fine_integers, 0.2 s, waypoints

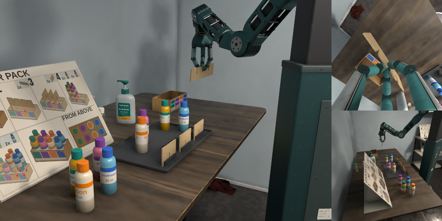R 549 218 198, 4 -3 -100, -97 25 -5, 0, tips 0 -7 151, 9 5 153, -6 4 151. Base. Camera -867 460 398, 96 -5 -27, -5 -100 1
54856,21800,19758,-19139,24772,-806,28,0,-727,15139,934,539,15291,-630,364,15145,0,0,0

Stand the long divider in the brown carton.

55080,21992,19529,-19174,24807,-796,0,0,184,14613,-571,-356,14361,580,-326,14372,4743,222,1037
